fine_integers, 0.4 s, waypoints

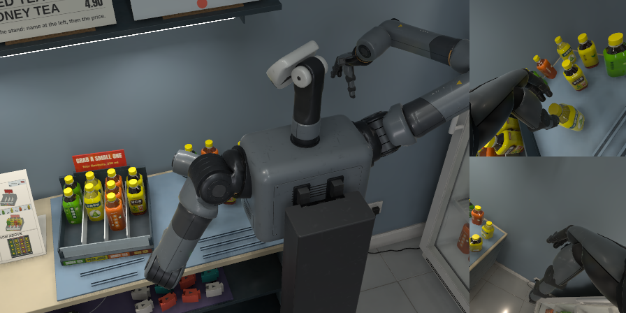R 440 -299 497, 0 0 -100, 100 -1 0, 96, tips 17 -13 122, 29 106 123, 6 107 125, -18 107 121. L 457 189 186, 0 0 -100, -94 34 0, 40, tips 17 -18 124, 26 -75 125, 6 -75 124, -13 -40 66. Camera -858 415 1476, 73 -20 -66, -28 -96 -3
44034,-29868,49698,22259,22120,25,9600,1686,-1272,12193,2906,10598,12349,560,10701,12461,-1797,10680,12108,45718,18856,18556,-18019,25666,-8,3979,1672,-1832,12368,2604,-7456,12510,560,-7468,12417,-1310,-4005,6629

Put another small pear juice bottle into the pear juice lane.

44053,-29906,49684,22258,22123,26,9600,1682,-1267,12194,2905,10593,12351,560,10697,12462,-1797,10676,12109,45720,18939,16387,-18030,25661,-6,1563,1676,-3129,12371,2499,-6309,12511,560,-6451,12480,-1323,-4017,6622
